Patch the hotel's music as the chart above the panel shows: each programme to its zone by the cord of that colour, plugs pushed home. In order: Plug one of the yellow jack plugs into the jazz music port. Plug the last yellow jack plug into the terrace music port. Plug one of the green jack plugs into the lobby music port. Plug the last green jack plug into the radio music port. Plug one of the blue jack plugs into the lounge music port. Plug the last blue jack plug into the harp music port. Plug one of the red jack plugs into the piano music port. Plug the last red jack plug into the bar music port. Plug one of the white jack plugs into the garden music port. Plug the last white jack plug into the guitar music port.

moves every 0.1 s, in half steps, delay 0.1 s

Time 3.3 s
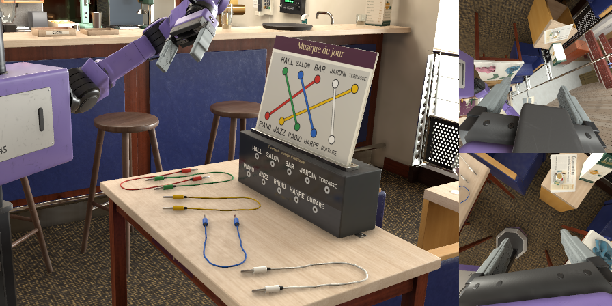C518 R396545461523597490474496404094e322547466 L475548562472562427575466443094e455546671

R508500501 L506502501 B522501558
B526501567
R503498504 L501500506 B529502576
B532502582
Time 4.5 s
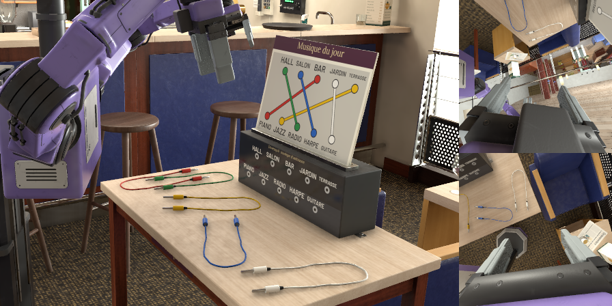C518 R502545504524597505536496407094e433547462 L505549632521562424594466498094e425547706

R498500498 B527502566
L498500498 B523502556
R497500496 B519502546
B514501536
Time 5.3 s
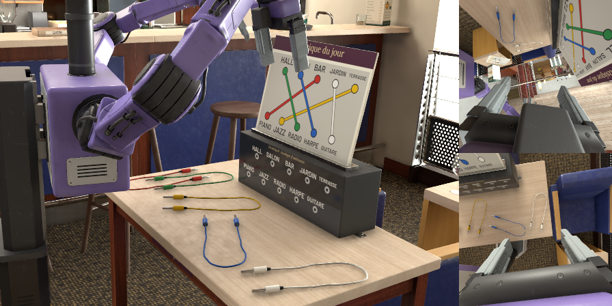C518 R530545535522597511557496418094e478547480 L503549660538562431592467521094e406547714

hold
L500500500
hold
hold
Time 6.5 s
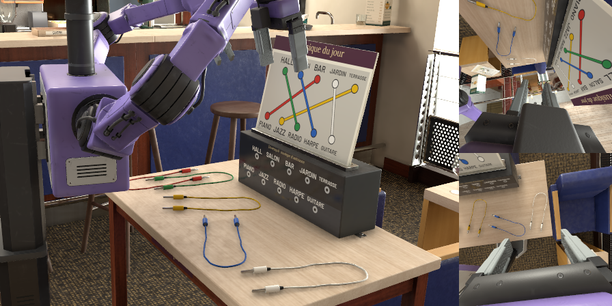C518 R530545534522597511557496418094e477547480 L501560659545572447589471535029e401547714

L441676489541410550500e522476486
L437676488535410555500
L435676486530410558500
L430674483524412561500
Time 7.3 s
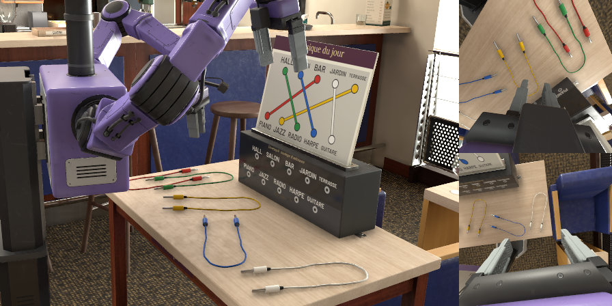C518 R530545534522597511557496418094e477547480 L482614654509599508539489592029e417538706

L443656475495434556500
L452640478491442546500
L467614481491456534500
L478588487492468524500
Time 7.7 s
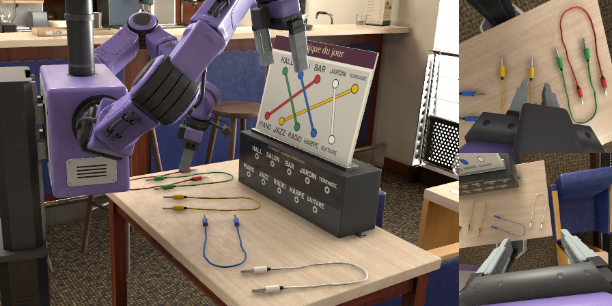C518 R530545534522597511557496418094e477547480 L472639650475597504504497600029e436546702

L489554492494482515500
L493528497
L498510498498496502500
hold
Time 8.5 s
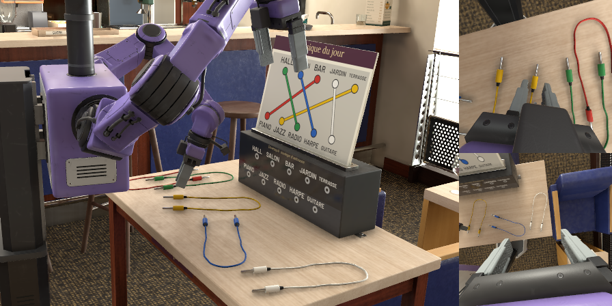C518 R530545534522597511557496418094e477547480 L469650649464593496490500599029e442554703

L498556498
L500556498
L498544500
L500530500
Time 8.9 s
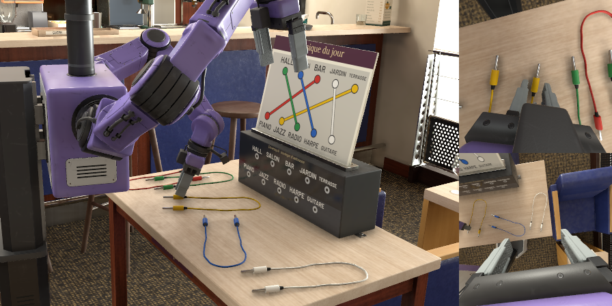C518 R530545534522597511557496418094e477547480 L469657648464593496490500599029e444557702

L498518502
L500508500
hold
L500504500500500500470
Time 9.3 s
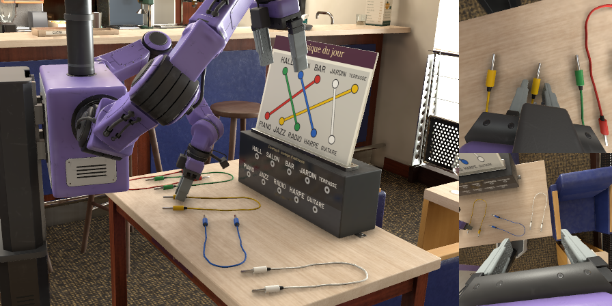C518 R530544534522597511557496418094e477547480 L469661648464593496490500599029e445559702

hold
hold
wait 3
L500478502500504500500
L504452501500512500500
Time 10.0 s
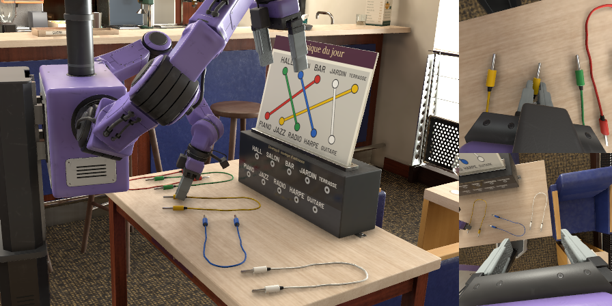C518 R530545534522597511557496418094e477547480 L469661648464593496490500599012e445559702

L514416502500534500500
L527396504500558500500
L541402503500584500500
L551418502500602500500
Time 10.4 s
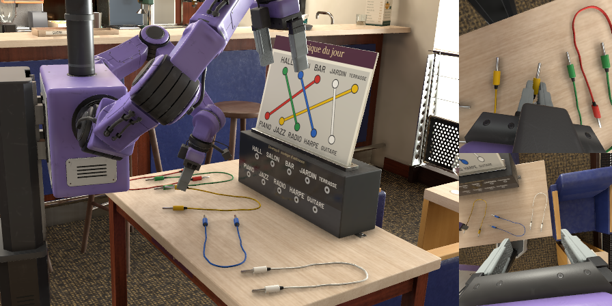C518 R530545535522597511557496418094e477547480 L471651649465594501503500600012e444554701

L557442501500612502500
L559458498502616500500
L558468497502616500500e524458435
L558474495500618500500e517462442
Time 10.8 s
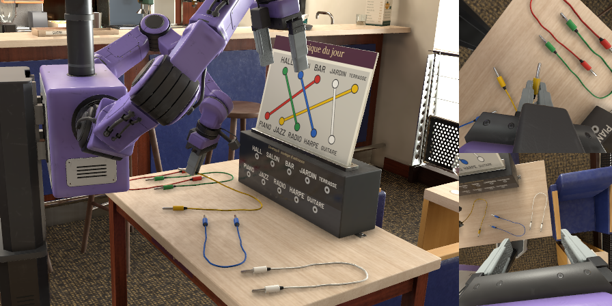C518 R530545534522597511557496418094e477547480 L479640649470594519556500583012e447545692

L560480492500618500500
L562486492500618500500
L563492492500616500500
L563498492500616500500
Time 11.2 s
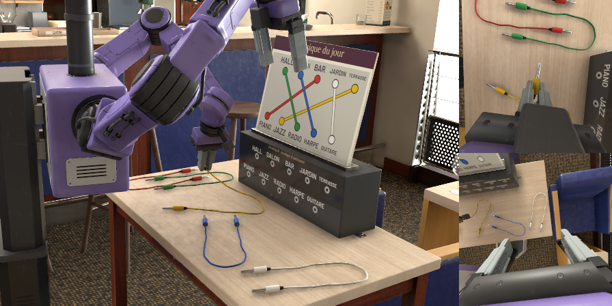C518 R530545534522597511557496418094e477547480 L488637648488594533594500534012e450540684

L568506495500616500500
L570514497500618498500
L578528505500618498500
L583540513500614498500
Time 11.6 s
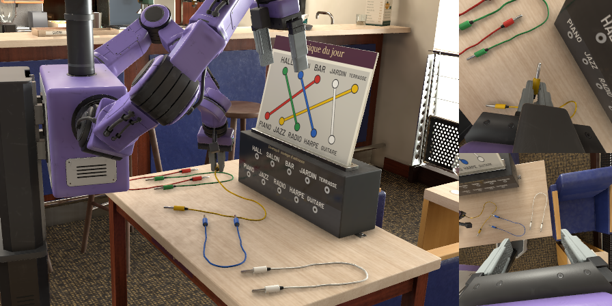C518 R530545534522597511557496418094e477547480 L499637646509593534596500473012e450539682

L589554526500602500500
L591562534500584500500
L579562536500560500500
L564552534500538498500
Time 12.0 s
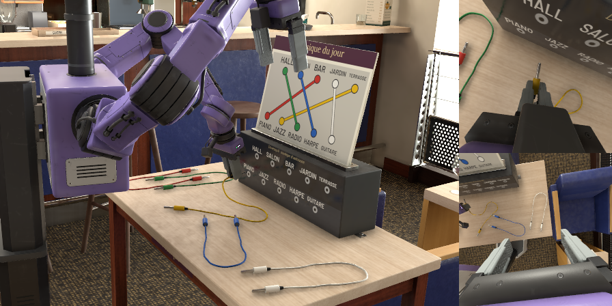C518 R530545534522597511557496418094e477547480 L512644649526593524567500425012e451544686

L540534524
hold
hold
L500502502
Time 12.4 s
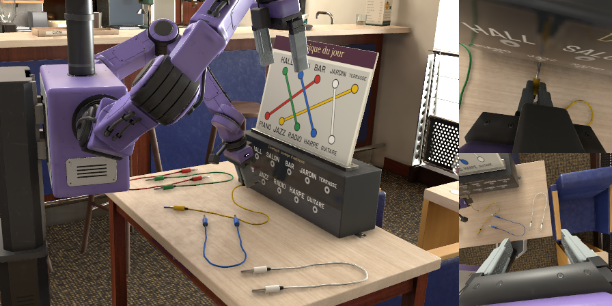C518 R530545534522597511557496418094e477547480 L520651653530593519553500415012e453549688

hold
hold
L502502500
L504502501500500502500
L507502503
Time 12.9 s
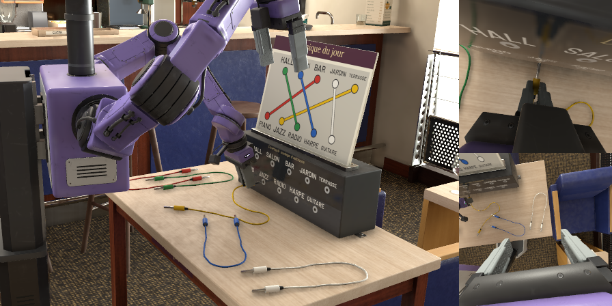C518 R530545534522597511557496418094e477547480 L520651653531593519553500415012e453550688

L511502506
L511502506
L511500508
L511500508
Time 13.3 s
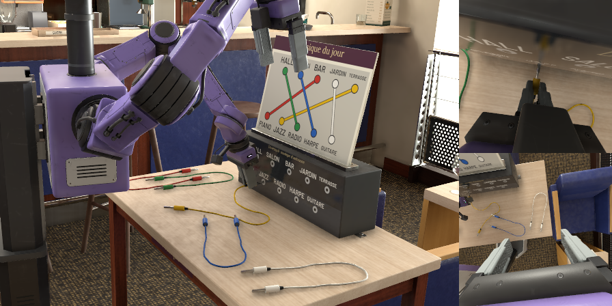C518 R530545534522597511557496418094e477547480 L522651654530593519553500415012e454550688

L512500510
L512502510
L511502508
L511502508
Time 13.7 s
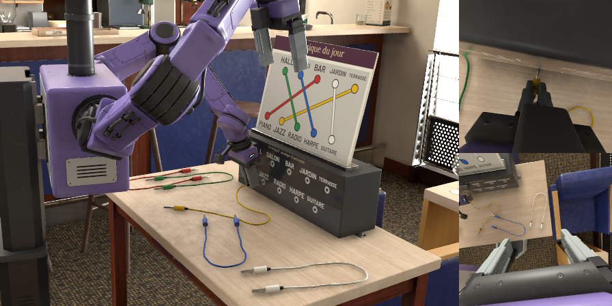C518 R530545534522597511557496418094e477547480 L524651655530593519553500415012e454551688

L514502510
L516502512
L516502512
L514502510
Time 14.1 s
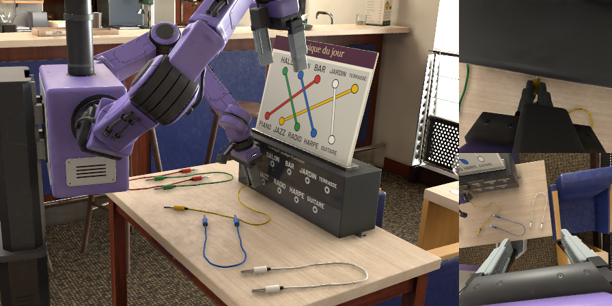C518 R530545534522597511557496418094e477547480 L525651656530594519553500415012e454551688

L516502512
L518502513
L521502517
L523502518
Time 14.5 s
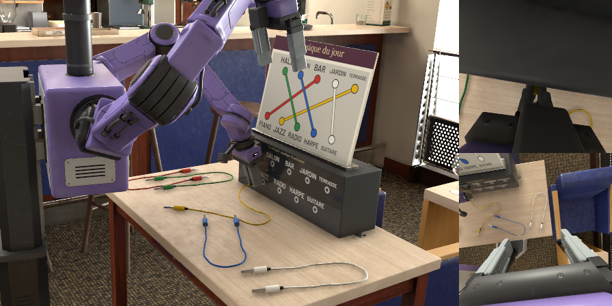C518 R529544534522597511557496418094e477547480 L526651656529594519553500415012e455552688

L523502516
L518502513
hold
L511502508
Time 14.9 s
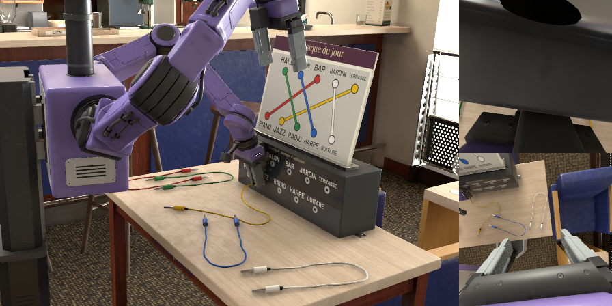C518 R529544534522597511557496418094e477547480 L528651658529594519553500415012e455553688

L507502507
L505502503
L500502502
L498502500
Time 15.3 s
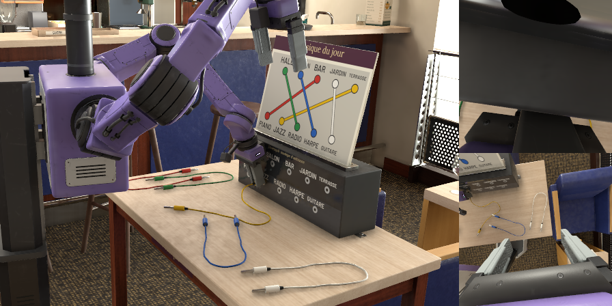C518 R529544534522597511557496418094e477547480 L528651658529594519553500415012e455553688

hold
hold
hold
L498502500498498500511
hold
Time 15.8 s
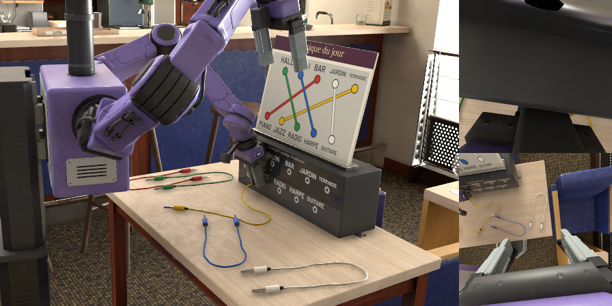C518 R530545534522597511557496418094e477547480 L528651658530593519553500415012e455552688

hold
L500500500500500500500
L498496498
L491476493500496500500
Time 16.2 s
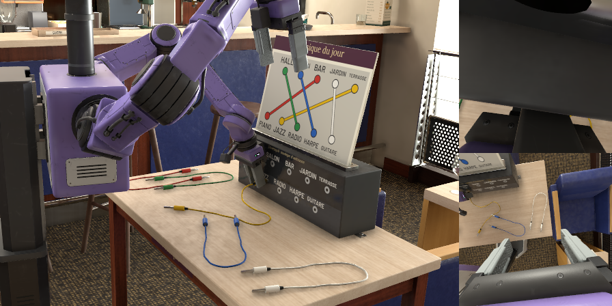C518 R530545534522597511557496418094e477547480 L527652658530594519554500416023e455553688

L480452489500490500500
L458424479500468500500
L435406472500444500500
L414404470500418502500
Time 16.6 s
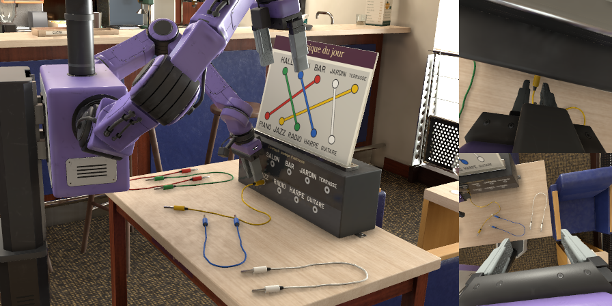C518 R530545534522597511557496418094e477547480 L524644656528594521560499420023e453549688

L402414473500400502506
L398434484500390502500e477444469
L398450495500386502500
L400468508500384502500
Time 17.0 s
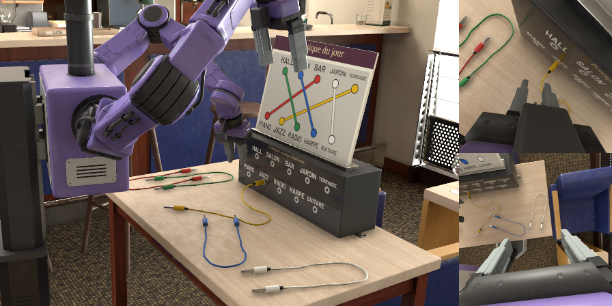C518 R530545534522597511557496418094e477547480 L510631652515594532591499460029e448539684

L402480518500384502500
L401492526500382502500
L404500532500382502500
L405508536500382502500
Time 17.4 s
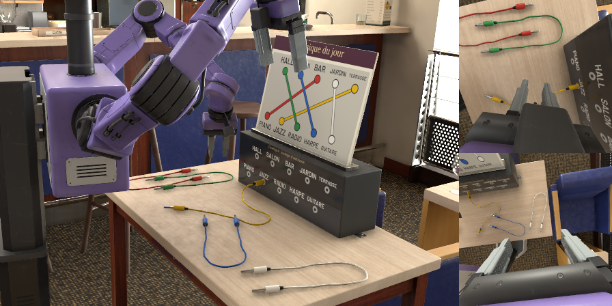C518 R530545534522597511557496418094e477547480 L495628655494594534598499520029e444535685

L407512538500384502500
L407518538500384502500
L409524535500384502500
L410530535500384502500e438526567
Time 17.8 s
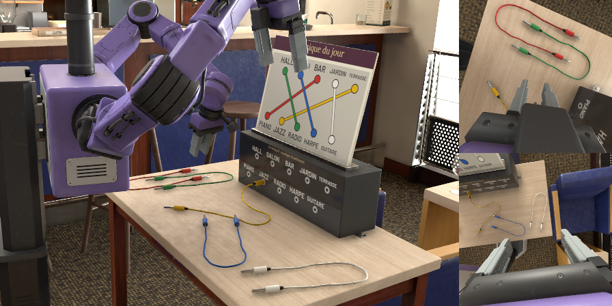C518 R530545534522597511557496418094e477547480 L480630661475594523568500573029e438537693

L414536532500384502500e430532568
L422544531500386502500
L429554526500388502500
L441564522502398502500
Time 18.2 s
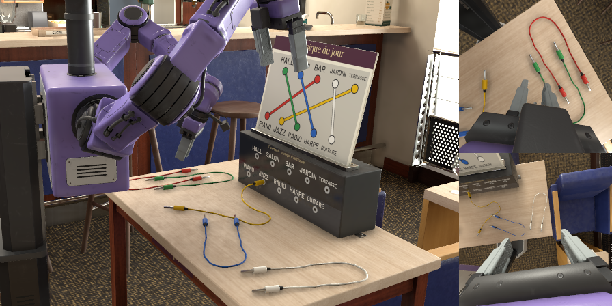C518 R530545534522597511557496418094e477547480 L469635666466594507521501598029e428541704

L454570516502408502500
L469570509502426500500
L483564505500444500500
L490546502500466500500
